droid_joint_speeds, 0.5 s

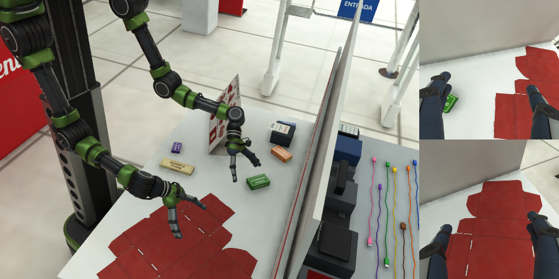R joints -1 15 76 53 -59 61, 707 -128 214, 67 6 -74, 1 -100 -8, 126, tips 0 -75 146, 12 74 147, -12 74 147. L joints 11 22 66 58 -73 47, 727 215 214, 66 -14 -74, -13 -99 8, 126, tips 0 75 145, 12 -74 147, -12 -74 147. Torso joints 818. Base. Camera 1182 -741 1261, -43 63 -65, 80 60 6

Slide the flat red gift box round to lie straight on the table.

[-0.02, 0.00, 0.00, -0.02, 0.01, 0.02, 0.00, 0.000, 0.000, 0.000, 0.000, 0.000, 0.000, 0.000, 0.000, 0.000, 0.02, 0.01, -0.02, 0.01, -0.01, -0.02, 0.00, 0.000, 0.000, 0.000, 0.000, 0.000, 0.000, 0.000, 0.000, 0.000, 0.000, 0.005, -0.227, -0.156]
